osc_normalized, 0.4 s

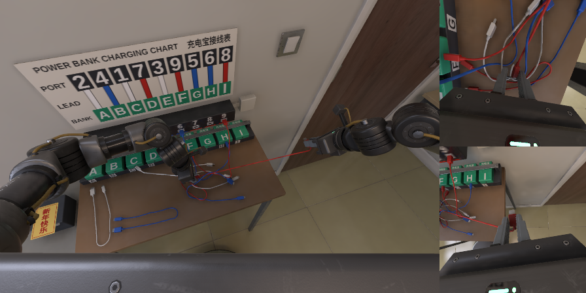R 512 -311 217, 50 28 -82, 47 -88 -1, 16. L 462 105 47, 5 -21 -98, -97 -23 0, 23. Base. Head 0 56. Camera 121 0 770, 56 0 -83, 0 -100 0

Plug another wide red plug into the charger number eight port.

[0.000, 0.000, 0.000, 0.000, 0.000, 0.000, 1.00, 0.000, 0.000, 0.000, 0.000, 0.000, 0.000, 0.58, 0.000, 0.000, 0.000, 0.000, 0.000]
